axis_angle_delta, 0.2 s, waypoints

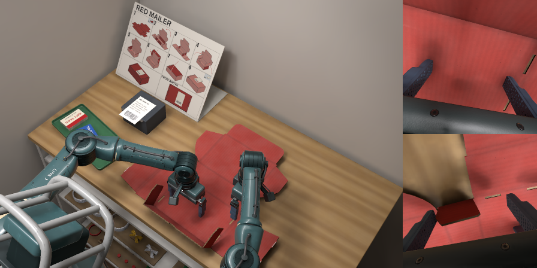R 612 -129 840, -3 0 -100, -100 -1 3, 109. L 522 31 795, 0 0 -100, 0 100 0, 110. Base. Camera -123 -514 2141, 51 39 -76, 62 -78 1

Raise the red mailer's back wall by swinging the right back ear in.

right position: -1.7 0.0 1.9; rotation: 0.01 1.00 0.00 3.2; gripper: 10.8
left position: 0.0 0.0 -1.1; rotation: -0.42 0.84 -0.35 0.2; gripper: 11.0
base: 0.0 0.0 0.0
